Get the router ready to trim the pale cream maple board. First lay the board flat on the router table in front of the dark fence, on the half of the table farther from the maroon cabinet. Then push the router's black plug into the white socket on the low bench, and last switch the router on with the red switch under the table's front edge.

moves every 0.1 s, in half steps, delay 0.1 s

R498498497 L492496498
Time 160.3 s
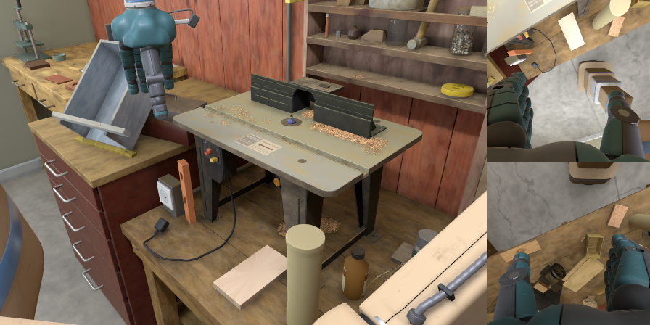C529 R570615321500600500469500595156t500404681i543593684m514593684r486593684l457593684e499577287 L448566451500600500530500405156t500597680i543407683m514407683r486407683l457407683e366482453

R498502497 L492502498
R498514497e504506507 L492514498e512500488
R496530498e504524507 L494528497e512518488
R496544498e503536505 L494540497e510530489
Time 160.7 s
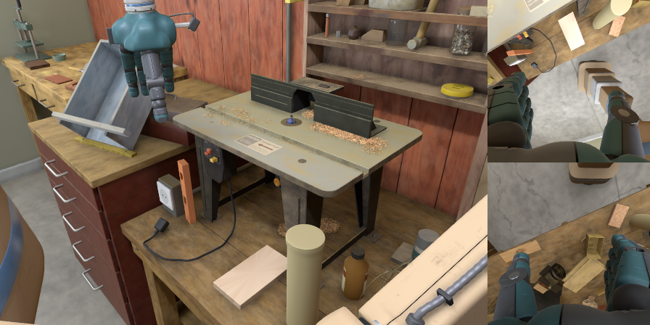C529 R570619321499600500469500595156t500404681i543593684m514593684r486593684l457593684e499581287 L448570451500600500530500405156t500597680i543407683m514407683r486407683l457407683e366486453

R499550498e501538506 L494548497e512532493
R498548497e501536506 L492548498e512530493
R498538497e503532505 L492538498e511528491
R498534497e506532506 L491534496e509528492
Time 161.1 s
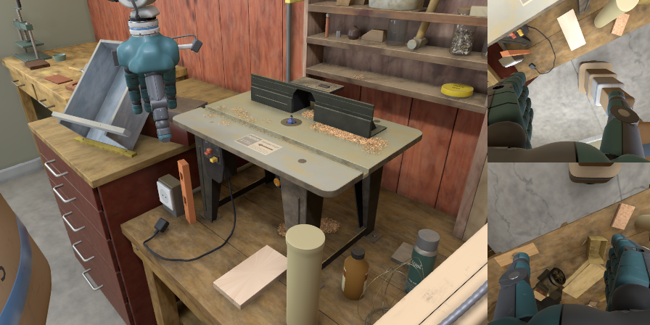C529 R570630321499600500469500595156t500404681i543593684m514593684r486593684l457593684e499591287 L448581451500600500530500405156t500597680i543407683m514407683r486407683l457407683e366496454

R498536497e506532506 L491534496e509528492
R496540498e504532507 L492536498e511528491
R498538497e504532507 L494534497e511528491
R498528497e509528507 L494526497e508528490
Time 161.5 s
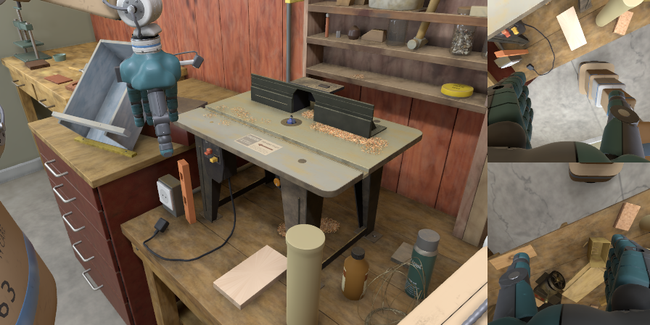C529 R570639321499600500469500595156t500404681i543593684m514593684r486593684l457593684e499600287 L448589451500600500530500405156t500597680i543407683m514407683r486407683l457407683e366506455

R498510497e509512507 L492510498e506512490
hold
hold
R496500498
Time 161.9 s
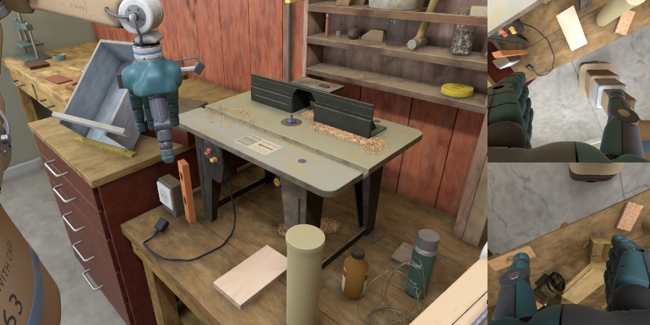C529 R570640321500600500469500595156t500404681i543593684m514593684r486593684l457593684e500602287 L448591451500600500530500405156t500597680i543407683m514407683r486407683l457407683e365509455

hold
Lt500498500i500502500m500502500r500502500l500502500
L493506500499500498500t500495500i500505500m500505500r500505500l500505500
L491518501498498497500t500495500i500505500m500505500r500505500l500505500
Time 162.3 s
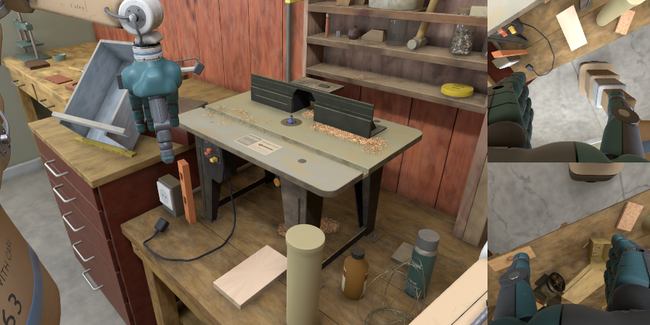C529 R570640321500600500469500595156t500404681i543593684m514593684r486593684l457593684e500602287 L448592451500600500530500405156t500595681i543409684m514409684r486409684l457409684e365511456

L490530503495498496500t500495500i500505500m500505500r500505500l500505500
L493538504495498496500t500496500i500505500m500505500r500505500l500505500
L494538506497498495500t500496500i500505500m500505500r500505500l500505500e495588547
L498546504496496493500i500501500m500501500r500501500l500501500e496606549
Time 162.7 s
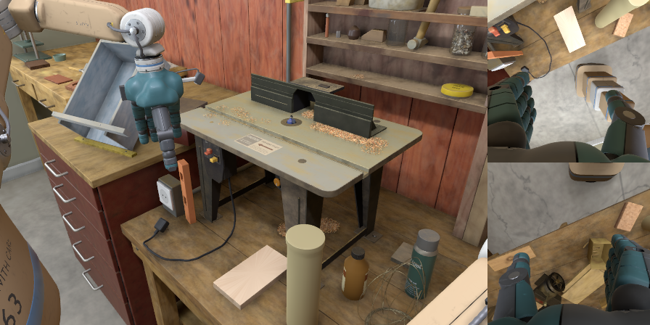C529 R570640321500600500469500595156t500404681i543593684m514593684r486593684l457593684e500602287 L449600452504600496531496405148t500589681i543415684m514415684r486415684l457415684e364527466

L505568504493494492500t500495502i500501501m500501501r500501501l500501501e502606543
L508582505492494491500t500498500i500501500m500501500r500501500l500501500
L513580502493494492500t500495502i500503501m500503501r500503501l500503501
L518572499496494493500t500486503i500506501m500506501r500506501l500506501
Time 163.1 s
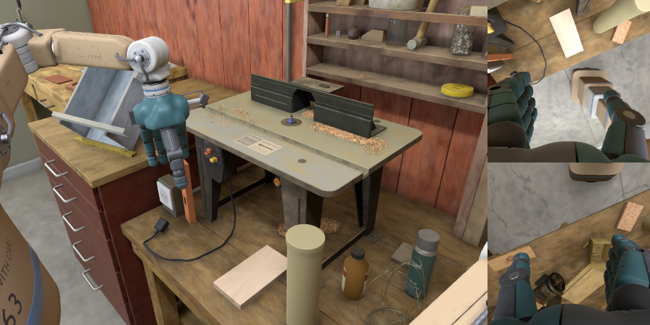C529 R570640321500600500469500595156t500404681i543593684m514593684r486593684l457593684e500602287 L453617453509599490535488407143t500586682i543417684m514417684r486417684l457417684e364552473

L524574497497492495500t500477505i500510502m500510502r500510502l500510502
L528584497497490495500t500479504i500508502m500508502r500508502l500508502
L534592494498490497500t500506498i500497499m500497499r500497499l500497499
L534596491499488498500t500516495i500493498m500493498r500493498l500493498
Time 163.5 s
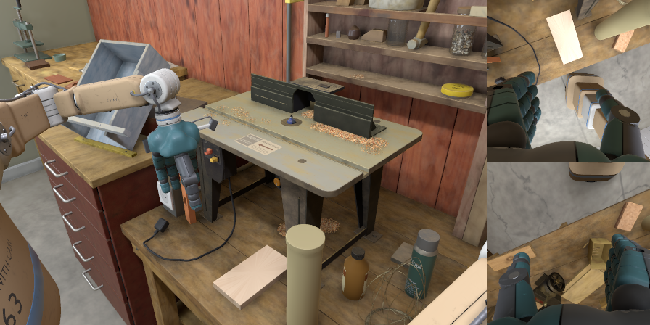C529 R570640321500600500469500595156t500404681i543593684m514593684r486593684l457593684e500602287 L460636454513598488540483410119t500569686i543424686m514424686r486424686l457424686e370589472

L537596488500488500500
L540594488501488502500
L542590489503486501500t500506498i500498499m500498499r500498499l500498499
L544592488504486502500
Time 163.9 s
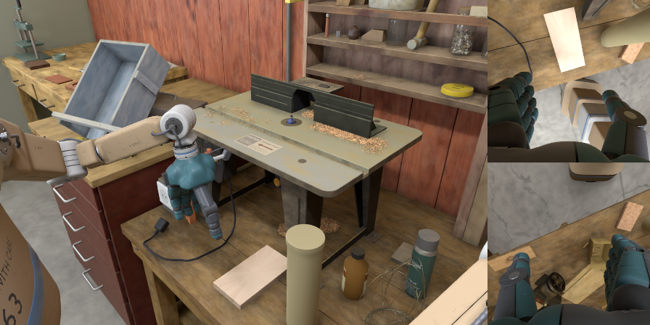C529 R570640321500600500469500595156t500404681i543593684m514593684r486593684l457593684e500603287 L469657452514598488549483415142t500585681i543417684m514417684r486417684l457417684e380619458

L545592490505486504500
L549588489507486508500
L553586492508484509500
L554586494509484511500
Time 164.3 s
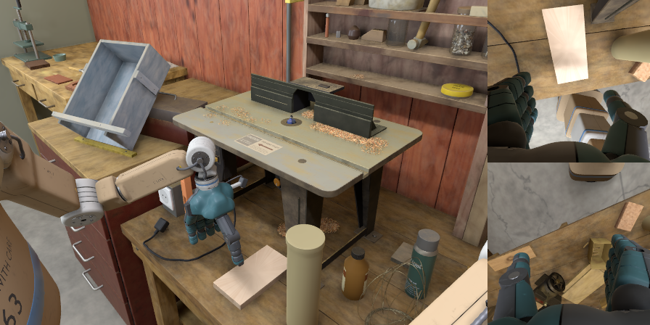C529 R570640321500600500469500595156t500404681i543593684m514593684r486593684l457593684e500603287 L479678451509599492559488420143t500586681i543417683m514417683r486417683l457417683e394635440

L549582497512488512500
L542572501512490512500
L532554502510490508500
L520534502508494505500
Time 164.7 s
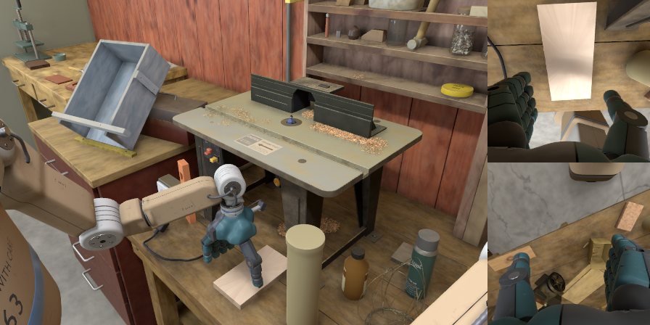C529 R570641321500600500469500595156t500404681i543593684m514593684r486593684l457593684e500603287 L488695452500600499567499425144t500586681i543417683m514417683r486417683l457417683e408639429

L510516501506496503500
hold
L502496499
hold
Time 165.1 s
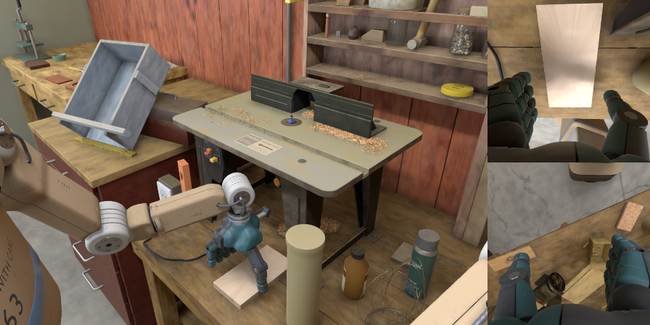C529 R570640321500600500469500595156t500404681i543593684m514593684r486593684l457593684e500603287 L490698452499600501568502427144t500586681i543417683m514417683r486417683l457417683e411639427

hold
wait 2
L498492497
hold
L496494498
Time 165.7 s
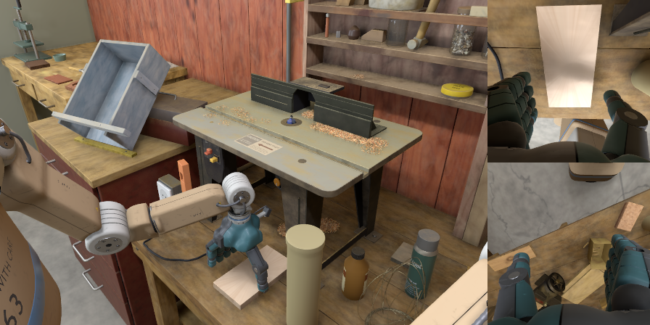C529 R570640321500600500469500595156t500404681i543593684m514593684r486593684l457593684e500603287 L490697452499600501568502427144t500586681i543417683m514417683r486417683l457417683e411639427

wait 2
Lt500500499i500501500m500501500r500501500l500501500
L500498500t500498500
L502502499t500500499
L503506501t500499500
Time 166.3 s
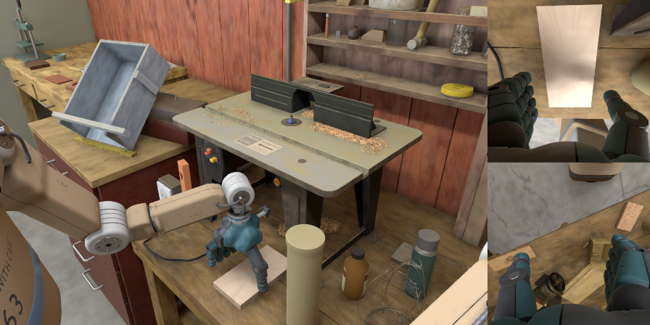C529 R570640321500600500469500595156t500404681i543593684m514593684r486593684l457593684e500603287 L490698452499600501568502427142t500585680i543418683m514418683r486418683l457418683e411639427

L503508501
L503506501
L502506499
L502506499
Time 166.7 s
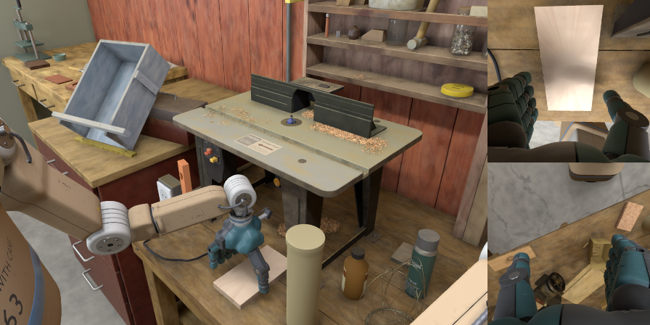C529 R570640321500600500469500595156t500404681i543593684m514593684r486593684l457593684e500603287 L491700453499600501568502427142t500585680i543418683m514418683r486418683l457418683e412639426

L503506501
L503506501
L502506499
L502506499
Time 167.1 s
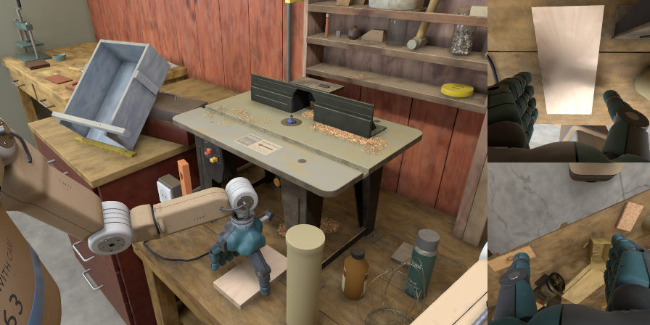C529 R570641321500600500469500595156t500404681i543593684m514593684r486593684l457593684e500603287 L492702453499600501568502427142t500585680i543418683m514418683r486418683l457418683e413638426

L500506500
L499508498
L499508498
L499506498
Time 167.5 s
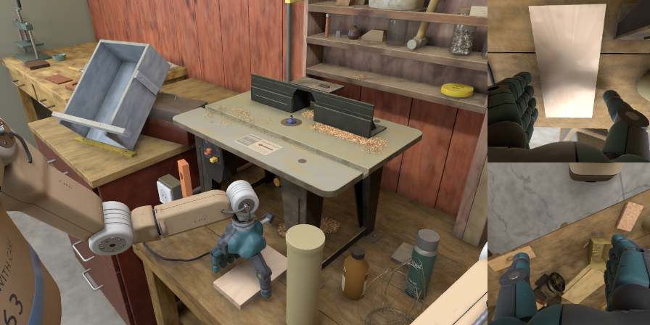C529 R570640321500600500469500595156t500404681i543593684m514593684r486593684l457593684e500603287 L492705453499600501568502427142t500585680i543418683m514418683r486418683l457418683e413639426

L499506498
L498506497
L498508497
L499508498
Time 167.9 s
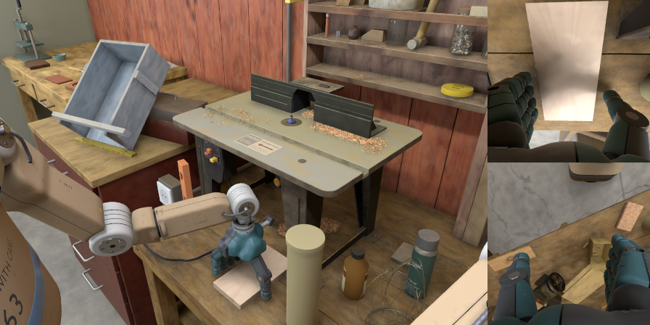C529 R570640321500600500469500595156t500404681i543593684m514593684r486593684l457593684e500603287 L492707453499600501568502427142t500585680i543418683m514418683r486418683l457418683e414639425

L499506498
L497506499
L497508499
L499508498
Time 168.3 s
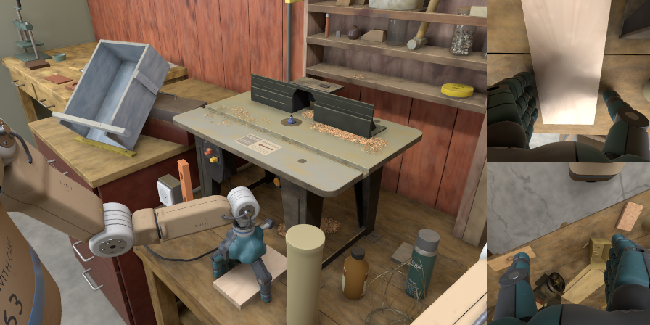C529 R570640321500600500469500595156t500404681i543593684m514593684r486593684l457593684e500603287 L492710454499600501568502427142t500585680i543418683m514418683r486418683l457418683e414639425

L499506498
L497496499
hold
Lt500501500
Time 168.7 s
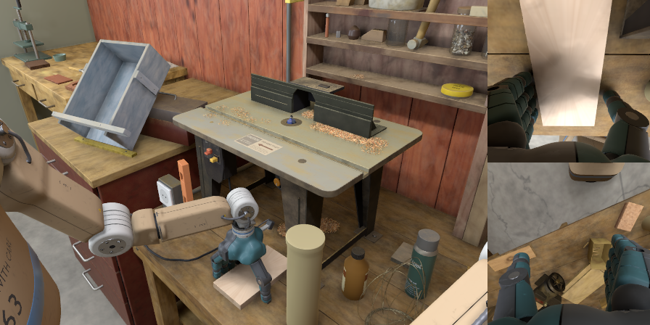C529 R570641321500600500469500595156t500404681i543593684m514593684r486593684l457593684e500603287 L492710454499600501568501426141t500585680i543418683m514418683r486418683l457418683e414639425

L498496497
hold
hold
L499494498t500498500i500503500m500503500r500503500l500503500
Lt500492500i500508500m500508500r500508500l500508500
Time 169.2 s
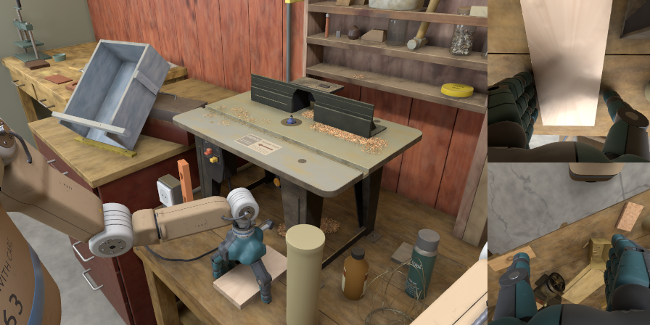C529 R570640321500600500469500595156t500404681i543593684m514593684r486593684l457593684e500603287 L492710453499600501568502427141t500585680i543418683m514418683r486418683l457418683e414639425

L499494498t500488500i500512500m500512500r500512500l500512500
Lt500488500i500512500m500512500r500512500l500512500
Lt500489500i500512500m500512500r500512500l500512500
Lt500489500i500512500m500512500r500512500l500512500
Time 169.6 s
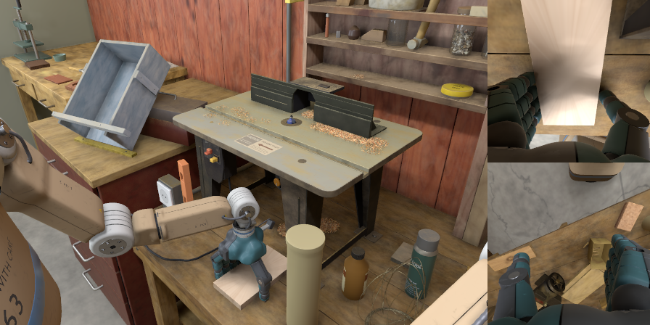C529 R570640321500600500469500595156t500404681i543593684m514593684r486593684l457593684e500603287 L492710453499600501568502427117t500574680i543431683m514431683r486431683l457431683e414639425

Lt500501500i500499500m500500501r500501500l500505500
Lt500489502i500503501m500503501r500503501
L498492497t500476502i500506501m500506501r500506501l500506501
L495486496t500466500i500512501m500512501r500512501l500512501
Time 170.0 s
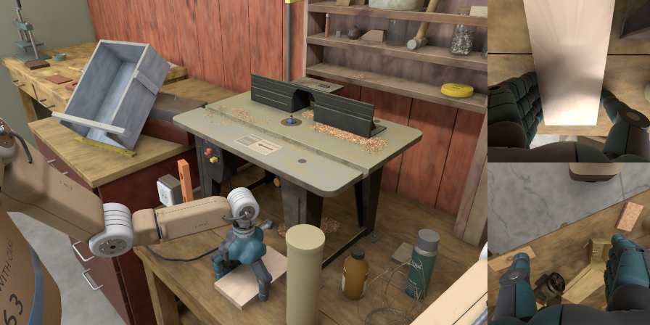C529 R570641321500600500469500595156t500404681i543593684m514593684r486593684l457593684e500603287 L492710453499600501568502427115t500573681i543432684m514432684r486432684l457432684e414639425

L492476495501498497500
L489456493500498493500i500514501m500514501r500514501l500514501
L481436491499498491500
L472414488500500488500
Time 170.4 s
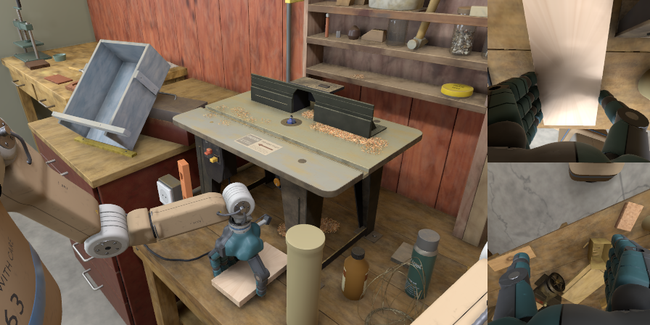C529 R570640321499600500469500595156t500404681i543593684m514593684r486593684l457593684e500603287 L490702452503600501569499427113t500571680i543432684m514432684r486432684l457432684e408640426

L466402485501504486500
L459396482503512485500
L456398480504520484500
L457398479506528483500
